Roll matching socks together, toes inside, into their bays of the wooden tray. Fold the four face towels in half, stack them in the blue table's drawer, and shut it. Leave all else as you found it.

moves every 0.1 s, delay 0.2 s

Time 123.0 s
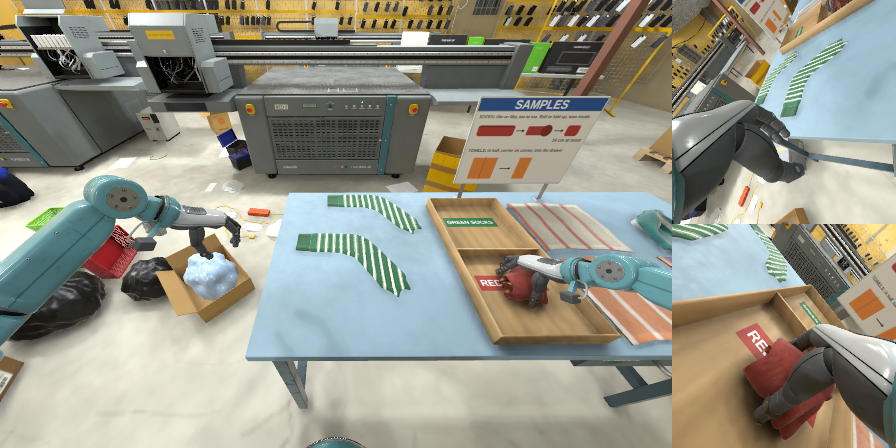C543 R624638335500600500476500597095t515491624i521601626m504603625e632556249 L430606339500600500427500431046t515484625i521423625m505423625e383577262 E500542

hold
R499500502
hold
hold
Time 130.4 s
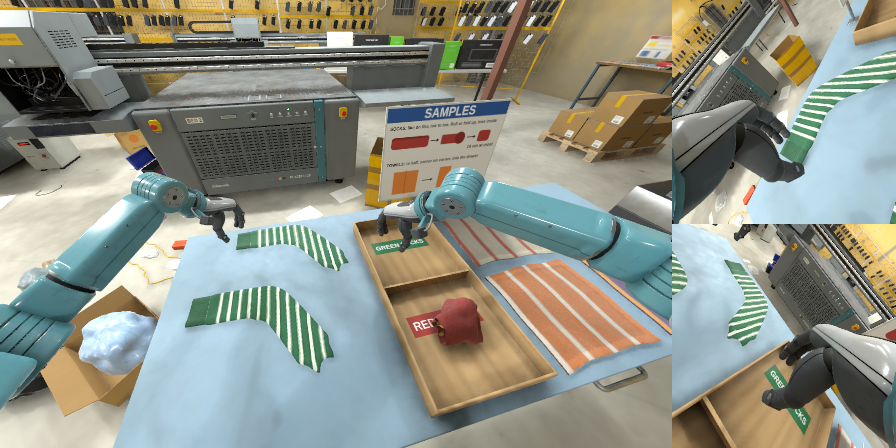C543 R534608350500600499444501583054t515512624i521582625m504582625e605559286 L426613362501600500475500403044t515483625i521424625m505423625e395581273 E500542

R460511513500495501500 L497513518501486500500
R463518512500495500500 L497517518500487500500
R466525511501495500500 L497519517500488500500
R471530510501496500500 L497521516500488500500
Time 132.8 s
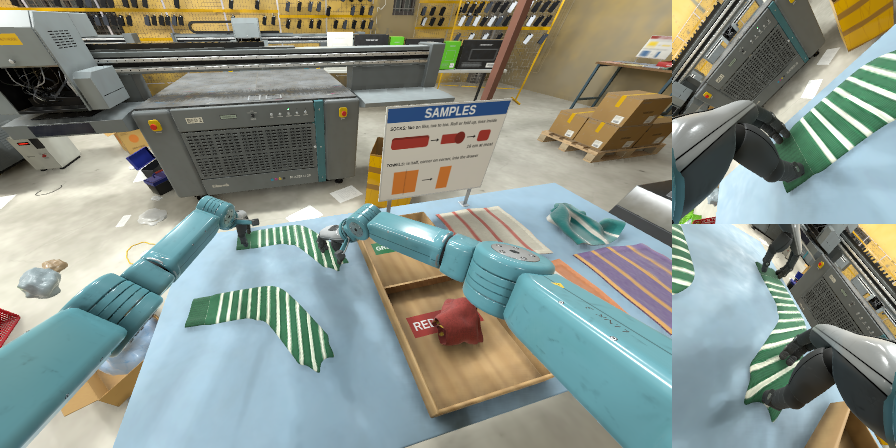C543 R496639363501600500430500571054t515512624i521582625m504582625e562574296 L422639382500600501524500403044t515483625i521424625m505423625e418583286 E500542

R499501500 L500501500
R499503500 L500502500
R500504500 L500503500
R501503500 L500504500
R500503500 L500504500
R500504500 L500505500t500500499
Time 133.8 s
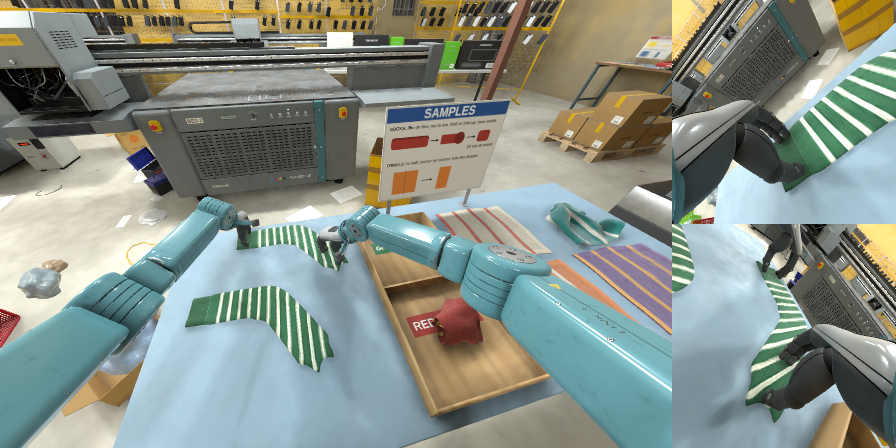C543 R496640363500600501430500571054t515512624i521582625m504581625e561574296 L422640382500600501524501403044t515483624i521424625m505424625e418583287 E500542

Ri500501501
Rm500502501
Rt500503500i500497500m500498500 Lt500497500i500503500m500502500
R501504500t500505500i500495500m500495500 Lt500495500i500505500m500505500
Rt500505500
Rt500505500i500495500m500495500 Li500505500m500504500
Rt500504500i500494500m500496500 Lt500496500i500505500m500504500
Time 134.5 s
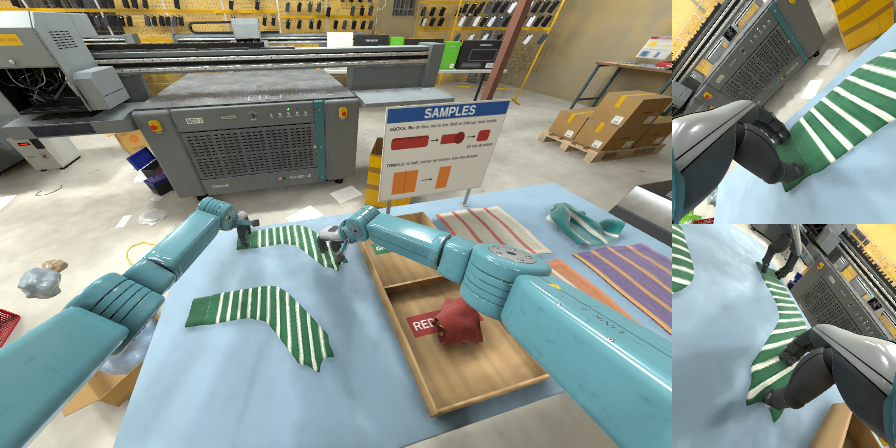C543 R495640363500600501430499571051t515514624i521580625m504580625e561574296 L422640382500600501524501403041t515482624i521426625m504426625e418583287 E500542

Rt500504500m500496500 Li500505500m500504500
Rt500504500i500494500m500496500 Lt500496500i500505500m500504500
R501505499t500504500i500494500m500496501 Lt500496500i500505500m500504500
Rt500504500i500494500m500496501 Lt500496500i500505500m500504500
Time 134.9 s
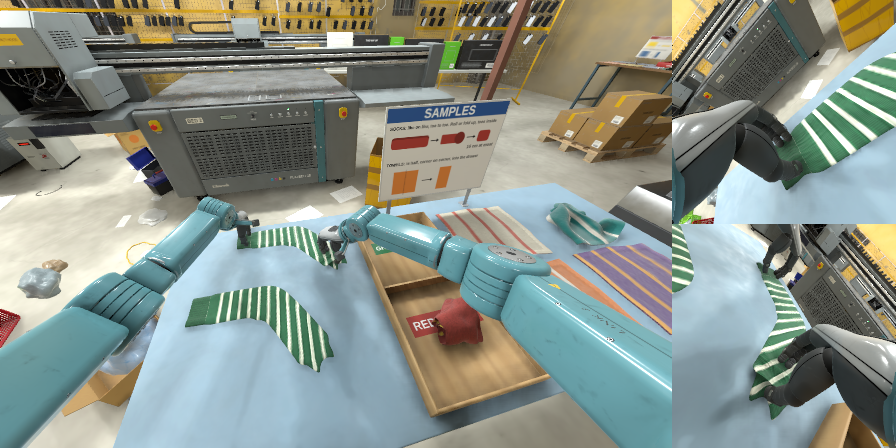C543 R495640363500600500430499571041t515518624i521574626m504574625e561574296 L422640382500600501524501403033t515479624i521432625m504431625e418583287 E500542

Rt500504500i500494500m500496500 Lt500496500i500505500m500504500
Rt500504500i500494500m500495500 Lt500495500i500505500m500504500
Rt500504500i500494500m500495500 L500506499i500505500m500504500
R502504500t500504500i500494500m500495500 Lt500495500i500506500m500504500
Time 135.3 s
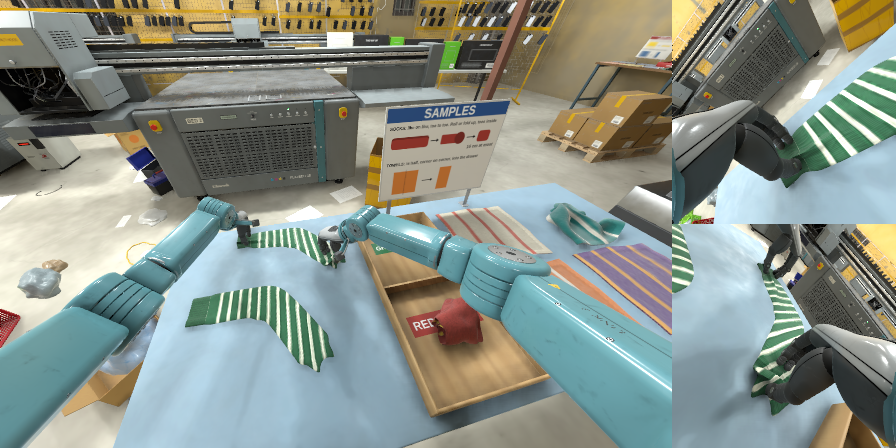C543 R495640363500600501430499571032t515522624i521569626m504570625e561574296 L422640382500600501524501403024t515476624i521438625m504436625e418583287 E500542

Rt500505500i500493500m500495500 L500505499t500495500i500506500m500504500
R501505500t500505500i500493500m500495500 Lt500495500i500506500m500504500
Rt500505500i500493499m500495500 Lt500494500i500506500m500504501
Rt500505500i500493499m500495500 Lt500494500i500506499m500504500
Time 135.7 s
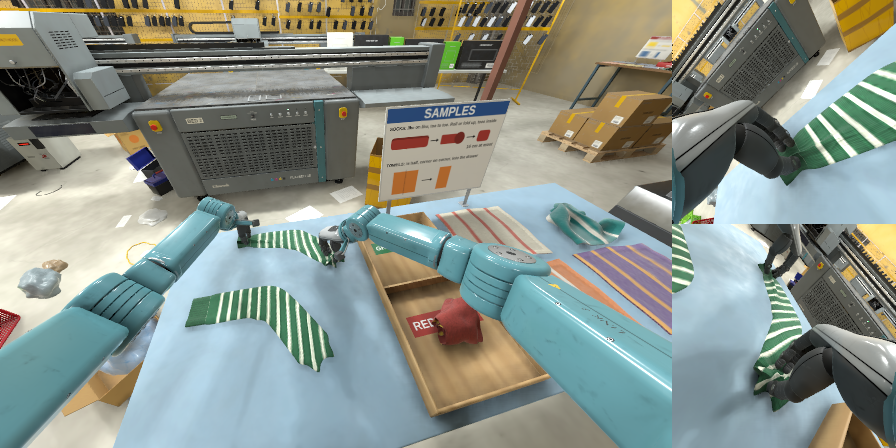C543 R495640363500600500430499571020t515527624i521561626m504563625e561574296 L422640382500600501524501403014t515472624i521444626m504441625e418583287 E500542

Rt500505500i500493500m500495500 Lt500494500i500507498m500505500
R502504499t500505500i500495500m500495500 L499505500t500494500m500505500
Rt500505500i500494499m500495500 L499505500t500493499m500505500
Rt500506500i500493498m500495500 Lt500498499m500505500
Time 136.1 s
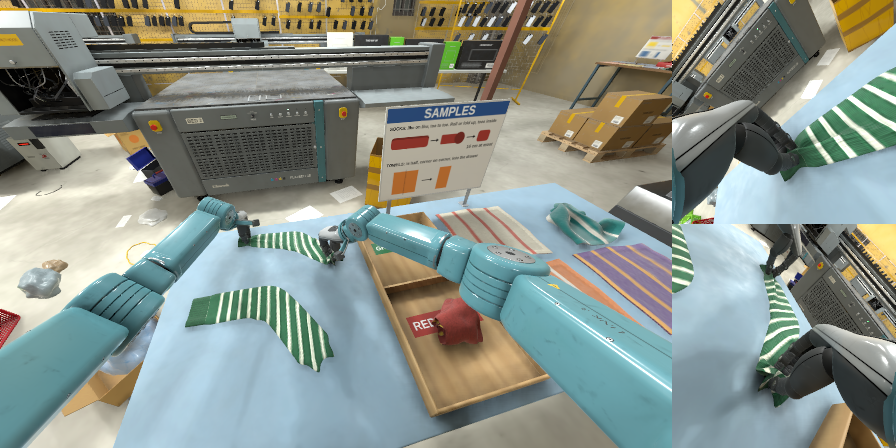C543 R495640363500600500430500571009t516532625i521555626m504558625e561574296 L422640382500600501524501403005t515468625i521450625m504445625e418583287 E500542

R501505500t499506500m500495500 Lt500496499i500501500m500503500
Rt499507500m500495500 Lt501483495i499507497m501504498
Rt499503499i500499500m500495500 Lt503471488i498516492m501507495
R502505500t500507498i500498499m500499499 Lt505461481i497522488m501510493
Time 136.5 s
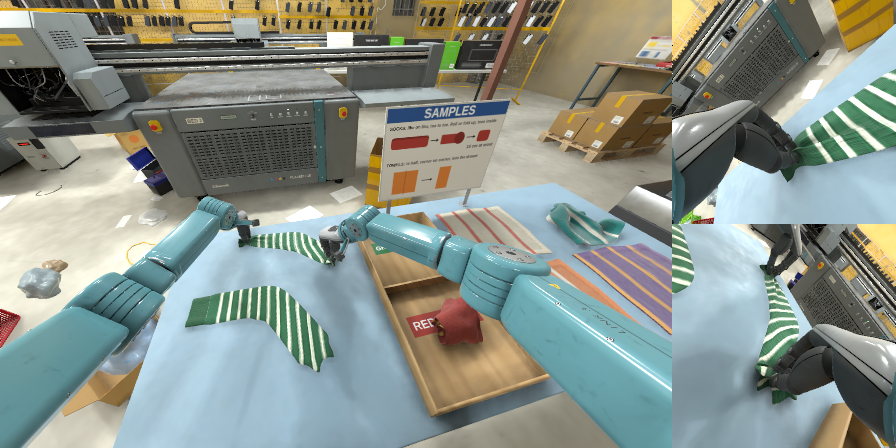C543 R495640363500600500430500571002t516535625i521551626m504553626e561574296 L422640382500600501524501403001t515467625i522451625m504451625e418583287 E500542

R502505500t501520493i499488496m500494497
Rt503533486i497480491m501491494
Rt505541479i496474487m501487493 Li498524487m500510494
hold
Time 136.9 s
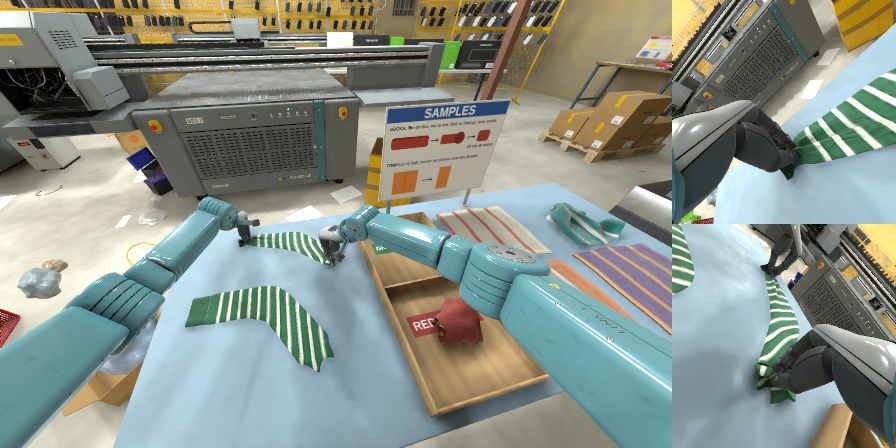C543 R495640363500600500430500571000t515536625i522551626m504551625e561574296 L422640382500600501524501403000t515464624i521451625m505451624e418583287 E500542

hold
Lt505463481i497525487
Lm503509495
hold
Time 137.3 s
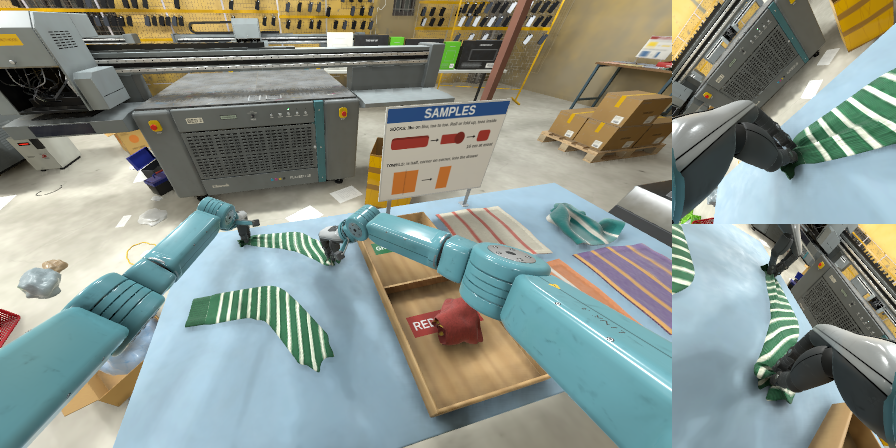C543 R495640363500600500430500571000t515538625i522550625m505550625e561574296 L422640382500600501524501403000t515464624i521450625m502453624e418583287 E500542

R501505500 Lt505462481m503510495
hold
hold
L499506500
hold
L499505499
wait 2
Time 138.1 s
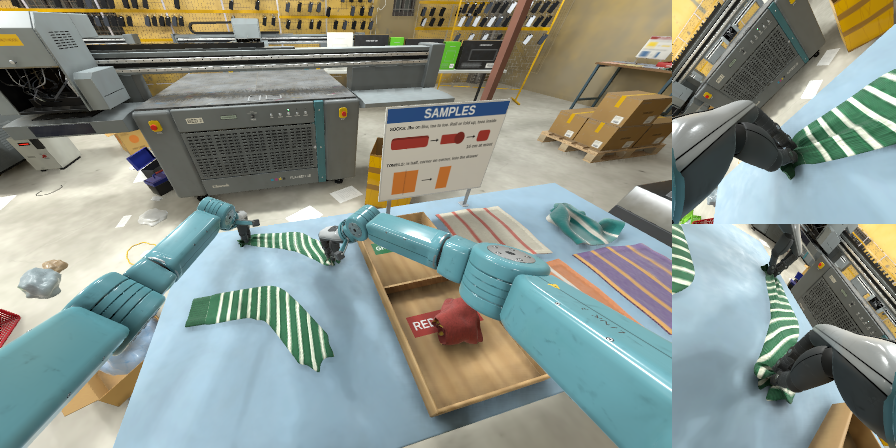C543 R495640363500600500430500571000t515538625i522550626m505550625e561574297 L422640382500600501523501403000t515464625i521451625m502453624e418583287 E500542

R502504500
hold
hold
R501505500
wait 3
R501498500 L499499499
R501491499 L499492499499500501500
R500481499m500488493 L499481498
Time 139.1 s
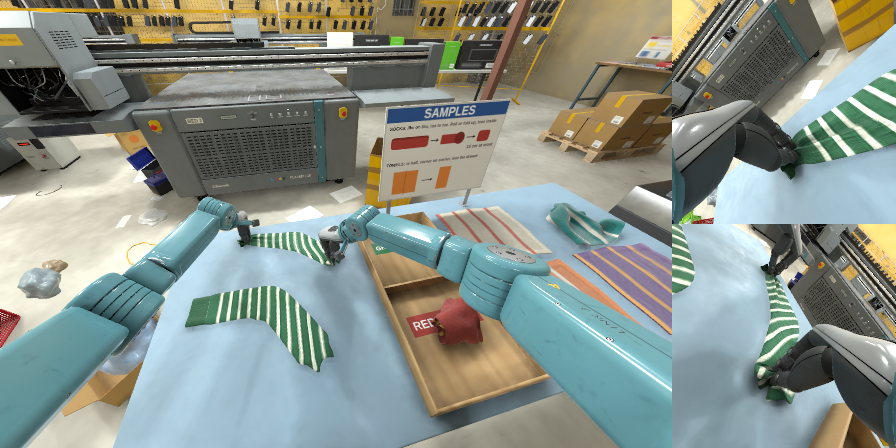C543 R495640363500600500430500571000t515538625i522550626m505550625e561574296 L422640382500600501524501403000t515464625i521451625m502453624e418583287 E500542

R498474498 L500474496t505462481
R497472496 L499473494499500500500
R496474495 L498473493
R495475492 L498474490
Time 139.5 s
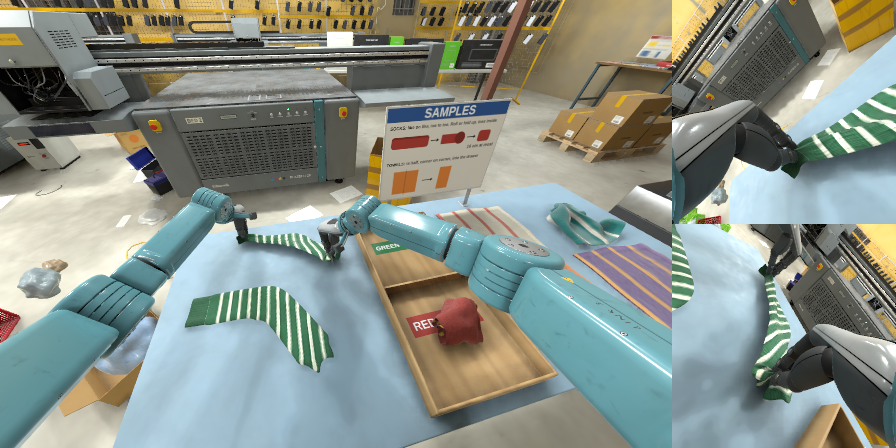C543 R495631362500600500430500571000t515538625i522550626m506550625e564571297 L422632380499600500523500403000t515463625i522451625m502453624e415583285 E500542

R495476488 L497476486
R494478485 L497478483
R494480483e509490502 L497481482
R494483480e509490502 L496483480
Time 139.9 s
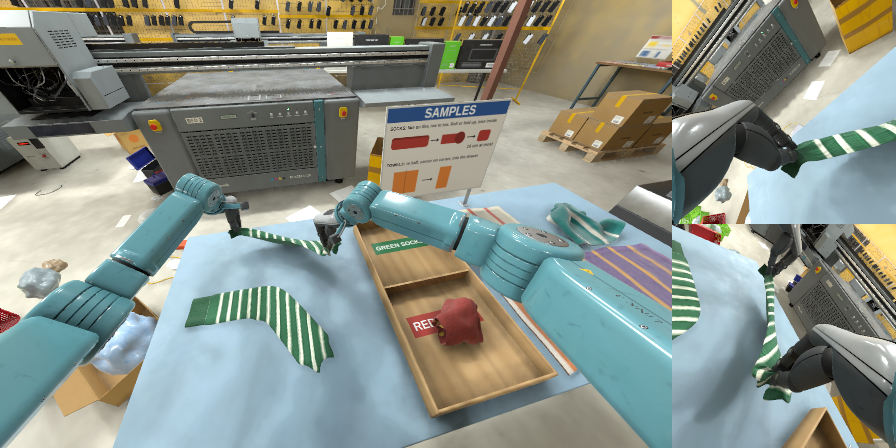C543 R493619357500600500430500571000t515538625i522550626m506550625e569566299 L421619374499600500523500403000t515463625i522451625m502453624e407582281 E500542

R493486477 L496485478
R493490476 L496490475
R492494475 L495494474
R493498474 L496498473
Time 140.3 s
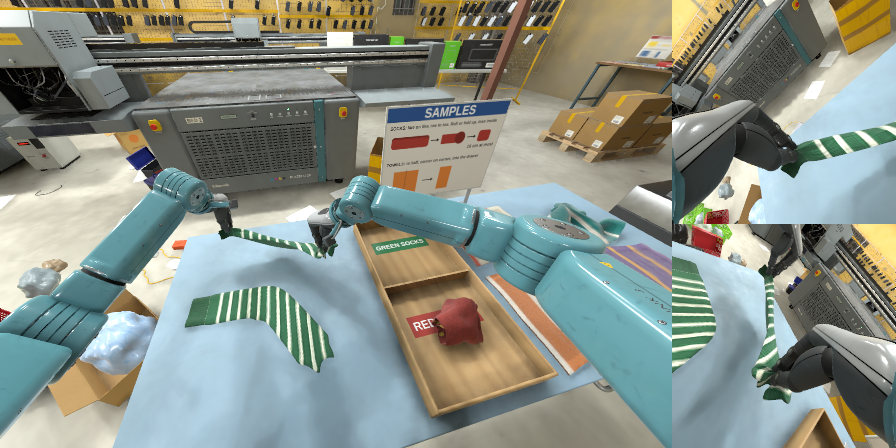C543 R490613349500600500430500571000t515538625i522550626m506550625e572563299 L420613366499600500524500403000t515463625i522451625m502453624e402583277 E500542

R493500473 L497500473
R493501474 L497502473e482501480
R494503474 L496503473
R494505474 L496504472
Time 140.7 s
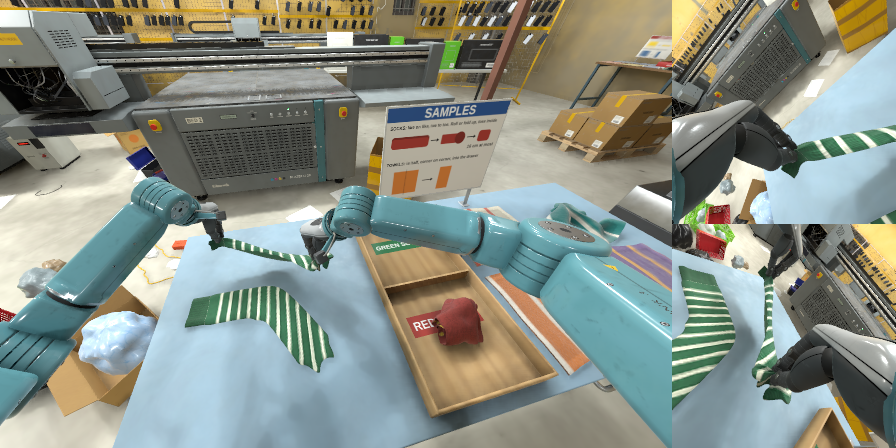C543 R487612337500600500430500571000t515538625i522550626m506550625e574564298 L418612354499600500523500403000t515463625i522451625m502453624e395585269 E500542

R494506474 L497505473
R495507476e499504499 L498507475
R495507478 L498508478
R496506484 L498506484
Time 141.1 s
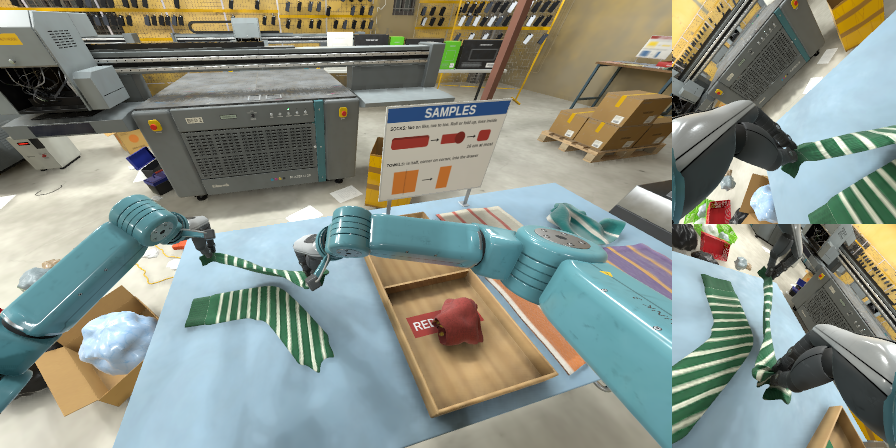C543 R485615325500600500430500571000t515538625i522550626m506550625e574567298 L417615341499600500523500403000t515463625i522451625m502453624e386586257 E500542

R498505489 L499504489
L499503495
R500501499
L500500500
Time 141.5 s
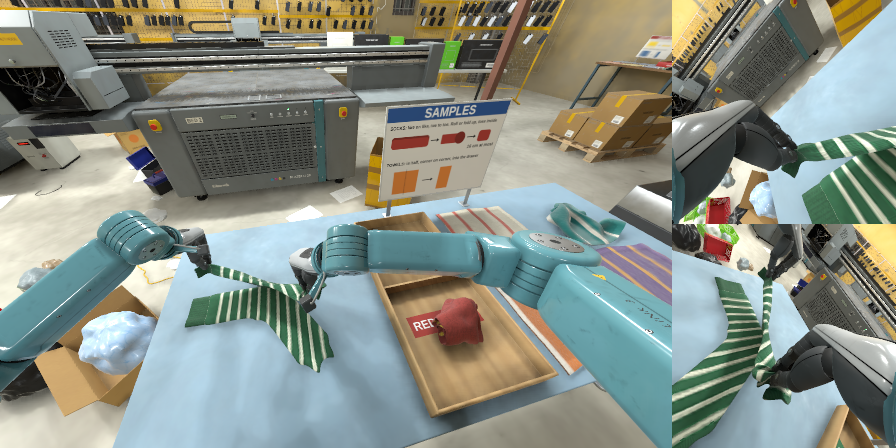C543 R484617320500600500430500571000t515538625i522550626m506550625e574569297 L416616336499600500523500403000t515463625i522451625m502453624e384586253 E500542

hold
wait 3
R500503501 L500504502
R500507503 L500508503
R500512503 L501512503
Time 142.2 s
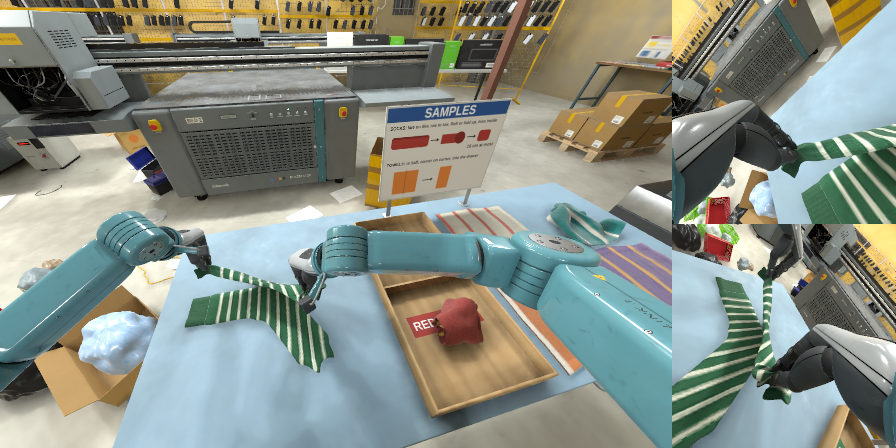C543 R484617320500600500430500571000t515538625i522550626m506550625e574569297 L416617336499600499524500403000t515463625i522451625m502453624e384586252 E500542

R500515502 L501515502501501499500
R500517500 L500517500
R500516497 L499517497
R499516494 L499515494
